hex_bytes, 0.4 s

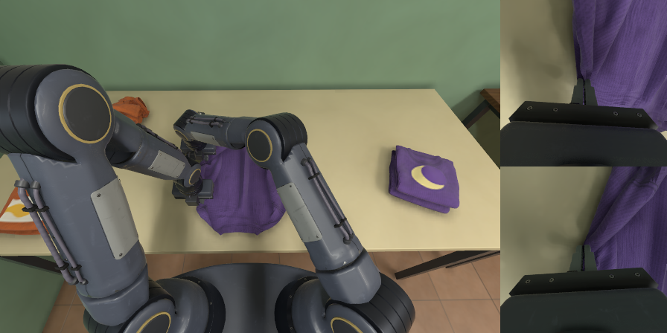R -171 660 513, 0 97 24, 100 0 0, 4. L -165 661 336, -1 99 14, 100 1 0, 2. Base. Head 0 54. Camera 680, 0 81 58, 100 0 0

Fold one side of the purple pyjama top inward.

8138137B885F8047F3F2180D8117BB839803800FFC800800800800800
